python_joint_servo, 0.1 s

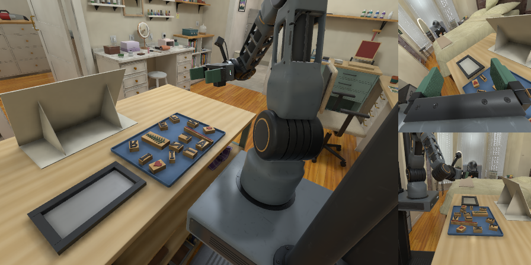R joints 50 18 122 67 103 49, 379 -117 1162, 42 91 -7, 88 -42 -21, 94. Torso joints 560. Base. Camera 29 413 1351, 45 -71 -55, -81 -58 8
arm.servo_j([0.873, 0.313, 2.132, 1.178, 1.794, 0.848])
arm.gripper.move(0.094)
torso.move(0.560)
base.move(0.000, 0.000, 0.000)

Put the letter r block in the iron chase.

arm.servo_j([0.873, 0.308, 2.130, 1.179, 1.797, 0.855])
torso.move(0.534)
